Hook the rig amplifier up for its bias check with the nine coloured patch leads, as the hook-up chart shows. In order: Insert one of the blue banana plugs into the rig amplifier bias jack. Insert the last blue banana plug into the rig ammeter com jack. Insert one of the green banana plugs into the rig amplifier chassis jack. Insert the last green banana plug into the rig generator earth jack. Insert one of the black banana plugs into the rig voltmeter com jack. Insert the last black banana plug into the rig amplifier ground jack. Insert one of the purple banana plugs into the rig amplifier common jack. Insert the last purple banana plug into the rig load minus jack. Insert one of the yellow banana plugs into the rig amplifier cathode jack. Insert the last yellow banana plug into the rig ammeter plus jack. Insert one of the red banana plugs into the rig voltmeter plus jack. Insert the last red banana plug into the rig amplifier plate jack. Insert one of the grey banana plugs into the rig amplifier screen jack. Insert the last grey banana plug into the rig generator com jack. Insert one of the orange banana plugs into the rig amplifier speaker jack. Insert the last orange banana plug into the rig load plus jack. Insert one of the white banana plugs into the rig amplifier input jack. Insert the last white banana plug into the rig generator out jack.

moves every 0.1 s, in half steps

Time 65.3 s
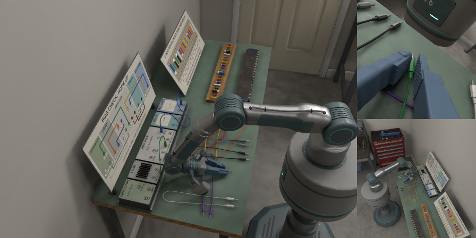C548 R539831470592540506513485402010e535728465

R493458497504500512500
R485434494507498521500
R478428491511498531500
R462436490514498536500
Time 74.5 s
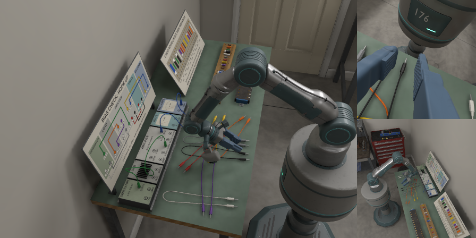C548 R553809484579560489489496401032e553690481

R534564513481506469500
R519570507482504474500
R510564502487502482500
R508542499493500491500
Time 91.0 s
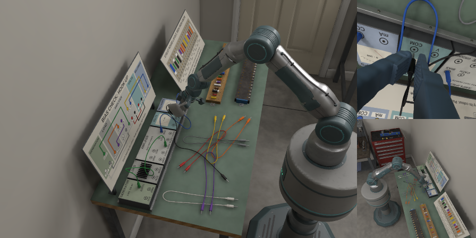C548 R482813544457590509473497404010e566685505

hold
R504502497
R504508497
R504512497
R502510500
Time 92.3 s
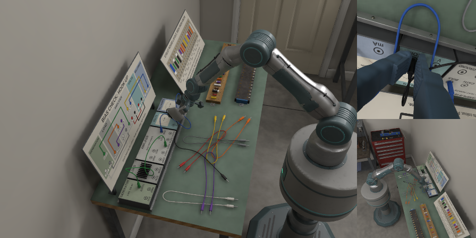C548 R482820544460591508473497404010e563690507

R504506497
R506498497
R505496495
R505494495
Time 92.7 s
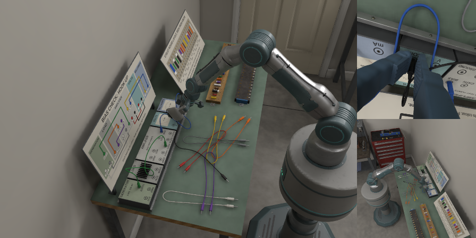C548 R482820544461592508473496404010e563690507

hold
hold
hold
R504496497500500500510
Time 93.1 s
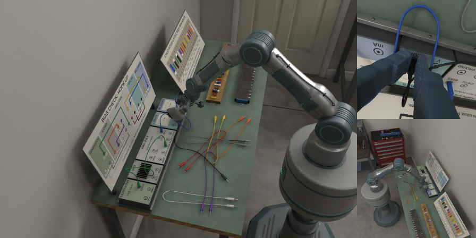C548 R482820544461592508473496404010e563690507

R504496497500500500505
hold
R502496498
R504486497
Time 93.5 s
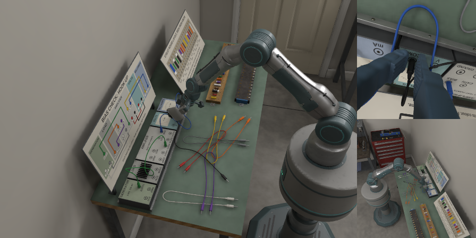C548 R483820544461592508473496404015e563689507

R509468495
R519440493498500500500
R529414491496502501500
R541402488490508498509
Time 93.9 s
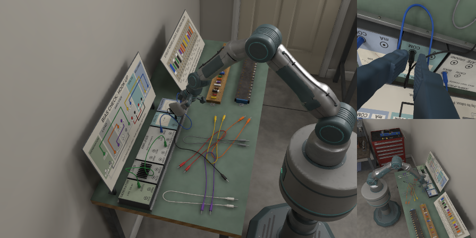C548 R486810543461592507472495404015e569682504

R550400480481514497500
R557418463474518492500
R559448438470514486500
R556480418467510481500
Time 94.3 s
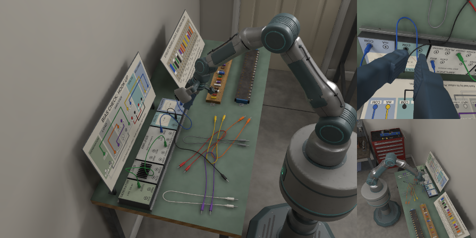C548 R496793536465594496462482409017e580670500

R551502411466508479500
R547510412468508477500
R545514412468506475500
R543514414467504473500
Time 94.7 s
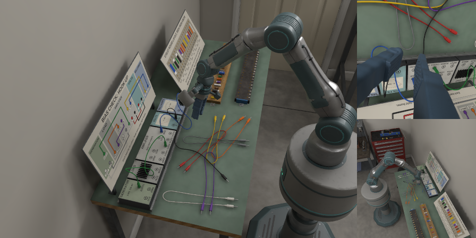C548 R506795519479595477453470417024e580669497

R542516415467504473500
R540516417469504472500
R542516417471504472500
R540516419473502470500
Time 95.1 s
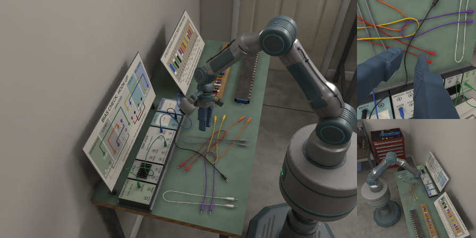C548 R514798503495591458444463426024e576672497

R540516419473502470500
R538516421473502470500
R539516425475500467500
R537516425477498467500
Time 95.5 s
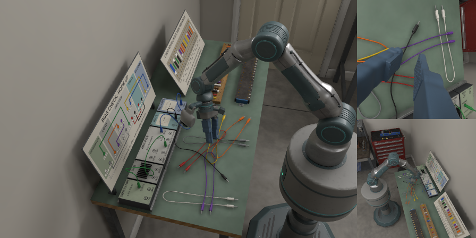C548 R521801487513581443435463433024e569677496

R535516426477498467500
R533516428479498467508
R534520432479496467500
R531528437481496467500
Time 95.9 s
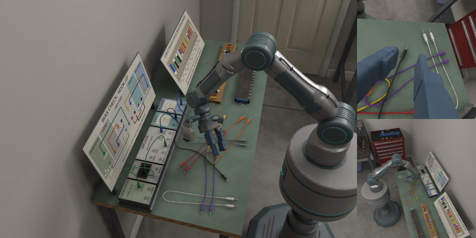C548 R528805473532566433429470437032e560686495

R528540445480498465500
R522552458482500464500
R514566474483502466500
R508566487486502474500
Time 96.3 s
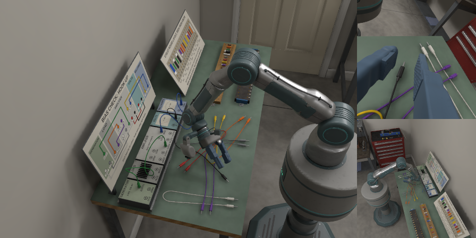C548 R532814464545550427424479439032e549703495

R505560493491502481500
R504538497497502490500
R504518497
hold
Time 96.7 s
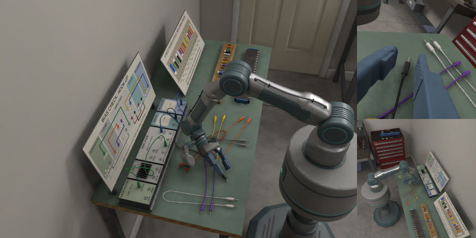C548 R533825463550540423421485441032e544716497

hold
hold
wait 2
R502498502
hold
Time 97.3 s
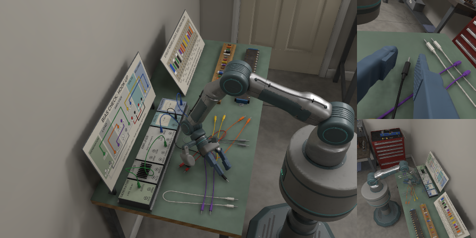C548 R533825463550540423421485441032e544715497

hold
hold
R506508497500506500487
R509516493500510500486
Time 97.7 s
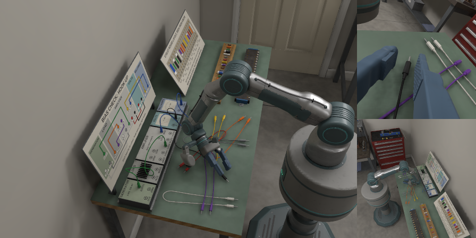C548 R533826463548540422419485443032e545716498

R509520493
R505518493500504500500
R506516497
R506512499500500500497
